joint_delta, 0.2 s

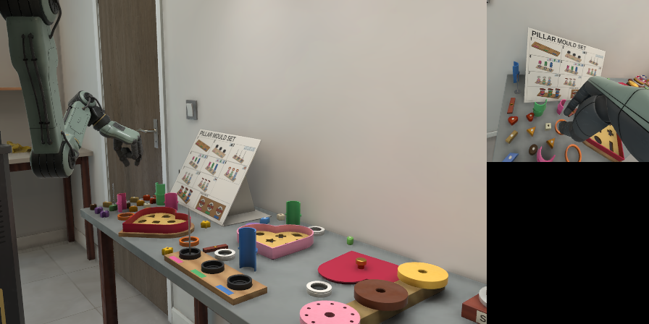R joints -38 6 114 -43 -105 84, 530 167 984, 25 9 -96, 51 -86 5, 5, tips 19 38 148, 21 73 150, 8 52 89, -13 49 79. Torso joints 745. Base. Camera -575 -1049 1262, 82 55 -17, 55 -83 -1

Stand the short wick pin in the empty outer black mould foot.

R454546444495483534501t500500500i500500500m500500499r500500499 B500500500
